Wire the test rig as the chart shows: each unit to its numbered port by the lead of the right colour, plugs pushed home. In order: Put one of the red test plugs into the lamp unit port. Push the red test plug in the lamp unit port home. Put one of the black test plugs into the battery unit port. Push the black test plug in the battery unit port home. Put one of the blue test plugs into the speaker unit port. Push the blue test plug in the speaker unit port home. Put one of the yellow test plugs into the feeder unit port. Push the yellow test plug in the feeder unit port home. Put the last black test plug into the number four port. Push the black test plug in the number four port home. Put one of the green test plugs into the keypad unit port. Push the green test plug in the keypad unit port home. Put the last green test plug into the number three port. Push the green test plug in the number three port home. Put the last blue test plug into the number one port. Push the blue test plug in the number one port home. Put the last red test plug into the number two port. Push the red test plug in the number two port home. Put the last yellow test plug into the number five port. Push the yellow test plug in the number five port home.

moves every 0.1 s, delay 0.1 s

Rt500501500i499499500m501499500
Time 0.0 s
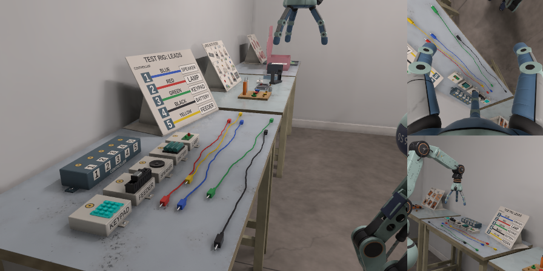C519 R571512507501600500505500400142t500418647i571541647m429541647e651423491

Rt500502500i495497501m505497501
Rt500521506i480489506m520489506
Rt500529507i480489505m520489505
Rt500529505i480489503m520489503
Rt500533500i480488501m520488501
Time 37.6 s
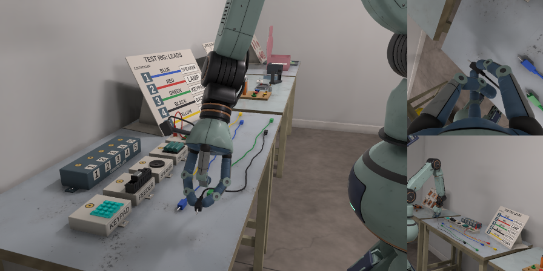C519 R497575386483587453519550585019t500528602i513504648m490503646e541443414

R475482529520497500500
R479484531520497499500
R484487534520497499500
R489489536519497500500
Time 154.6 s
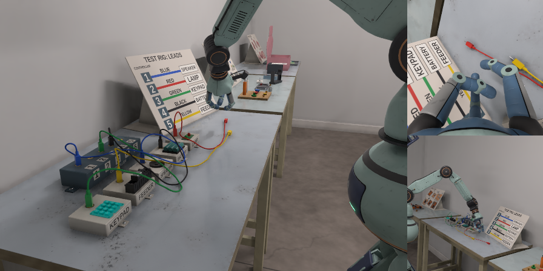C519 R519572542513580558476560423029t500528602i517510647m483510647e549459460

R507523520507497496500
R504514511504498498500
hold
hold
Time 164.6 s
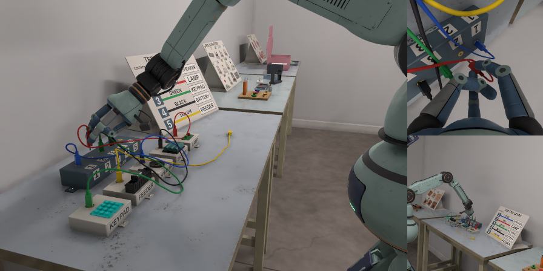C519 R430568447430562465445421472018t500528600i511501645m488502646e529469441

R504484496500499501500
R503485496
R502491498
R501497499500500500500
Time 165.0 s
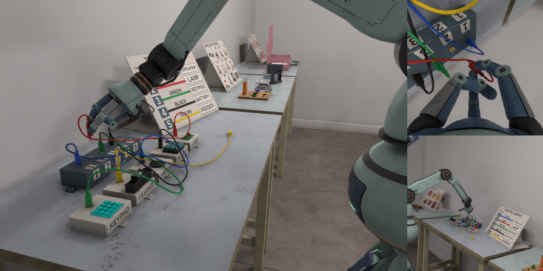C519 R431561445429561465446421471018t500528600i511501645m488502646e532463439

hold
hold
R505496506
R511492511
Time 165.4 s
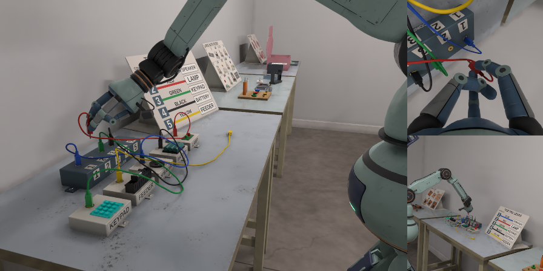C519 R432560445429561465446421471018t500528600i511501645m488502646e532462439

R514490513
R514491513
R513491513
R512492511
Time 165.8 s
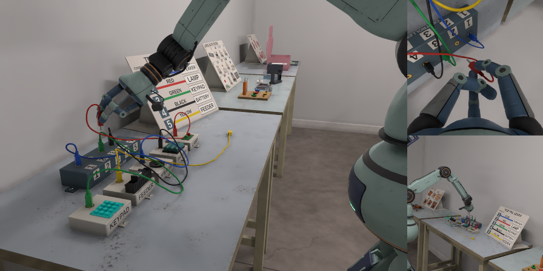C519 R438556450429561465446421471018t500528600i511501645m488502646e536459441

R507496507
R502498503
hold
hold
hold
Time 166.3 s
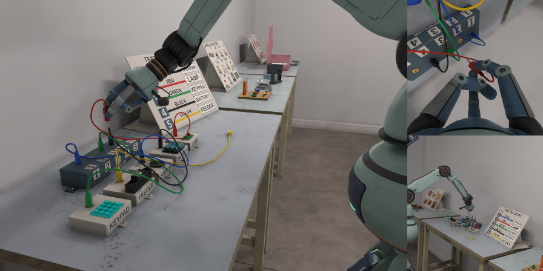C519 R440554453429561465446421471018t500528601i511501645m488502646e538456443

R498501490501505501500
R496502480501510501500
R494506477500510500500
R490510482500508500500
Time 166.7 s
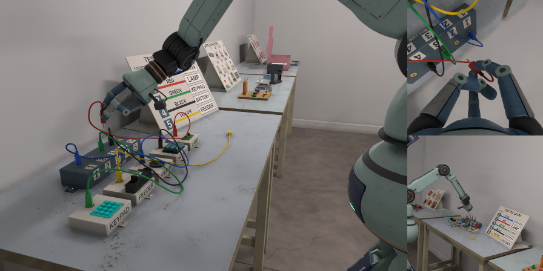C519 R439555448426561472444421476018t500528600i511501645m488502646e538454439

R486514490
R484516496
R484516500
R486516502
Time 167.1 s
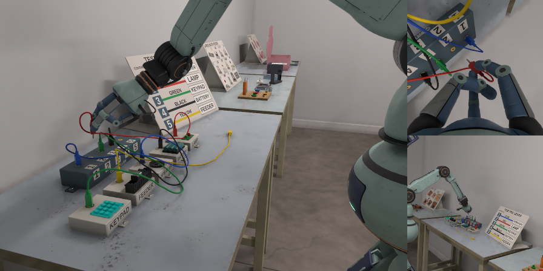C519 R433561444424561475443421478018t500528601i511501645m488502646e534458436

R491516503
R495515505
R497514506
R498513506
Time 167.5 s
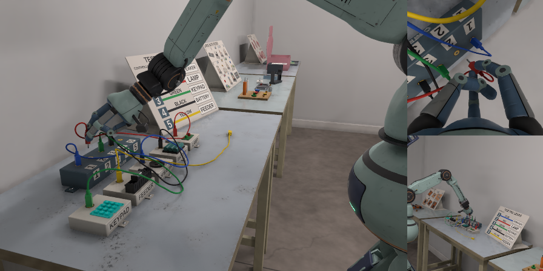C519 R429568446424561475443421478018t500528600i511501645m488502646e530465437

R499509504
hold
hold
hold
R501504499499501499500
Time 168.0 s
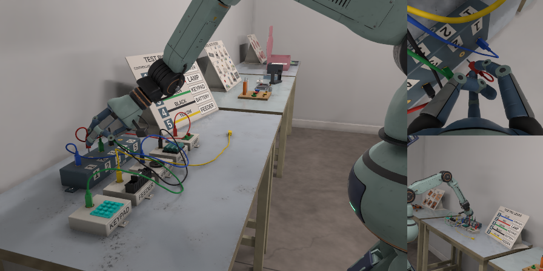C519 R429571447424561476443421478018t500528600i511501645m488502646e528468439

R502508499
R502509499499500499500
R501507500
R500506501
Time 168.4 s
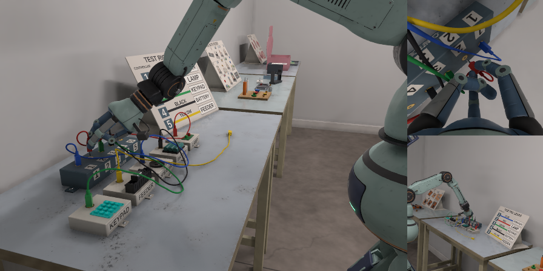C519 R429574447425561475442421480018t500528600i511501645m488502646e528469439

R500507500
R501508500
R501508500
hold
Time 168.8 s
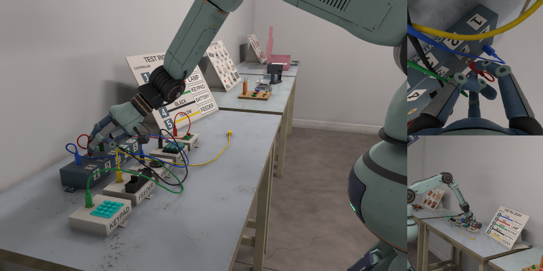C519 R429576447425561475442421480018t500528600i511501645m489503646e527471439

hold
hold
Rt500500502i502503499m497503499
Rt500500499i508505499m492505499
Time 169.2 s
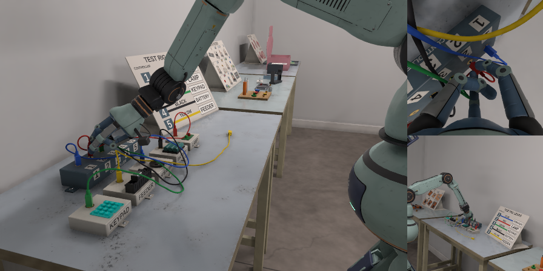C519 R430577447425561475442421480018t500528601i511502646m488504646e527472440

Ri508504499m492504499
Rt500500499i509504498m491504499
R500500500i505504501m496503501
Rt500500501i501503502m500502501
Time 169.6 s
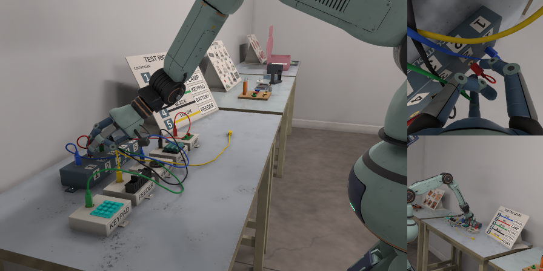C519 R429577447425561475442421480032t500528600i520507643m479509645e526472440

Rt500500502i498502503m503501502
hold
Rt500500502
hold
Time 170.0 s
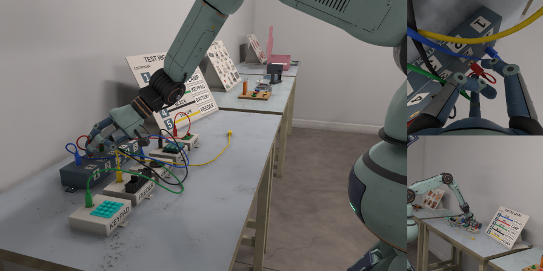C519 R429577447425561475442421480032t500528602i519510647m481510647e526472440

hold
R499496499502500494500
R498491499503500489500
R498487499504500487500
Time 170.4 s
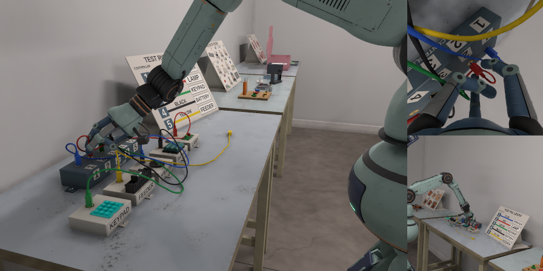C519 R429576447429566476438425478031t500528603i519510647m482510647e527471439

R498489500504501487500
R498493501503501492500
hold
R500500500
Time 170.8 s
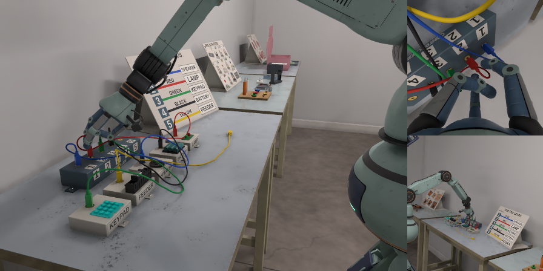C519 R429573447439576480428435476031t500528603i518510647m482510647e527468436

hold
Ri492496500m508496500
Ri490495499m510494499
Ri489494498m511494498
Ri491495497m509495497
